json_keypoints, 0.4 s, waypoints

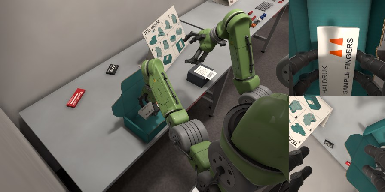R 495 -244 338, 66 1 -75, -59 63 -51, 86, tips 18 -51 147, 18 51 147, -18 51 147, -18 -51 147. L 528 -11 111, 4 0 -100, -100 1 -4, 49, tips 19 32 146, 18 -33 146, -18 -33 146, -18 32 146. Base. Camera 96 470 893, 48 -49 -73, -73 -68 -2
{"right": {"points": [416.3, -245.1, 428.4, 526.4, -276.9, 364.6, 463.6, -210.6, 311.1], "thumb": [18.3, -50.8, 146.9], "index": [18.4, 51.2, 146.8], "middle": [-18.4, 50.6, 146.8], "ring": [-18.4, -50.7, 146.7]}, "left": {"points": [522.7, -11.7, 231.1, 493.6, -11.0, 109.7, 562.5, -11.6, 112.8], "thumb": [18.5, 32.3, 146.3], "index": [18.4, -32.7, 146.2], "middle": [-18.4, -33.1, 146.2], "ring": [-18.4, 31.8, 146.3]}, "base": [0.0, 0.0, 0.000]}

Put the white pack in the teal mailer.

{"right": {"points": [416.6, -244.8, 428.7, 526.6, -277.1, 364.8, 463.4, -210.4, 310.9], "thumb": [18.3, -51.1, 146.8], "index": [18.4, 51.1, 146.8], "middle": [-18.4, 50.8, 146.7], "ring": [-18.4, -51.1, 146.6]}, "left": {"points": [535.8, -26.4, 161.1, 514.5, -26.1, 39.9, 568.9, -25.7, 42.6], "thumb": [18.5, 20.4, 143.5], "index": [18.4, -15.8, 142.2], "middle": [-18.4, -16.3, 142.2], "ring": [-18.4, 13.9, 141.8]}, "base": [0.3, 0.0, 0.000]}
